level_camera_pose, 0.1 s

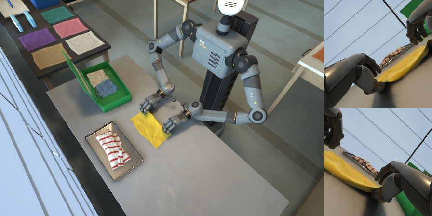R -70 1068 774, -48 77 -42, -57 -64 -51, 26, tips 17 26 124, 25 68 124, 6 68 125, -14 68 121. L 59 1066 646, -53 76 -37, 62 65 45, 26, tips 17 -26 123, 25 -68 124, 6 -68 124, -14 -68 121. Base. Camera 1106, 2 80 60, 100 -3 0
R483767444452577458443436449026t500500500i500500500m500500500r500500500 L515766412447576463562565545026t500500500i500500500m500500500r500500500 B500500500

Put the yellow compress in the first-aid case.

R484766445453578458442437449026r500500501 L517766413448577463562564545026i500499500m500499500
